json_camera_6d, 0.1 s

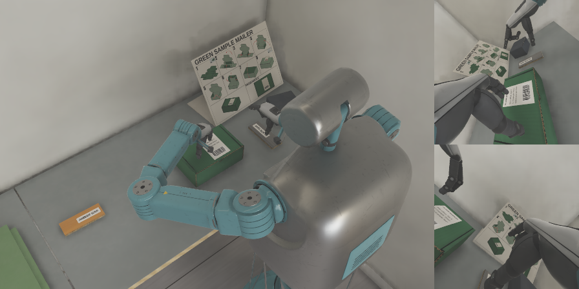R 159 -95 1686, -32 27 91, -53 -85 7, 71, tips 15 -12 123, 15 106 124, 6 43 74. L -49 7 1602, 0 61 79, -35 74 -57, 73, tips 15 -3 125, 21 -91 126, 4 -91 125. Base. Camera 2181, 1 -66 -75
{"right": {"position": [0.159, -0.095, 1.686], "rotation": [-0.787, 0.461, -0.411, -0.530, -0.845, 0.067], "gripper": 0.071, "thumb": [0.015, -0.012, 0.123], "index": [0.015, 0.106, 0.124], "middle": [0.006, 0.043, 0.074]}, "left": {"position": [-0.049, 0.007, 1.602], "rotation": [0.937, 0.279, -0.212, -0.350, 0.740, -0.574], "gripper": 0.073, "thumb": [0.015, -0.003, 0.125], "index": [0.021, -0.091, 0.126], "middle": [0.004, -0.091, 0.125]}, "base": [0.000, 0.000, 0.000]}

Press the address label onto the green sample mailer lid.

{"right": {"position": [0.159, -0.095, 1.686], "rotation": [-0.787, 0.461, -0.410, -0.530, -0.846, 0.067], "gripper": 0.071, "thumb": [0.015, -0.012, 0.123], "index": [0.015, 0.106, 0.124], "middle": [0.006, 0.043, 0.074]}, "left": {"position": [-0.090, 0.020, 1.572], "rotation": [0.981, 0.160, -0.109, -0.194, 0.802, -0.565], "gripper": 0.096, "thumb": [0.016, 0.010, 0.123], "index": [0.021, -0.105, 0.125], "middle": [0.004, -0.106, 0.125]}, "base": [0.000, 0.000, 0.000]}
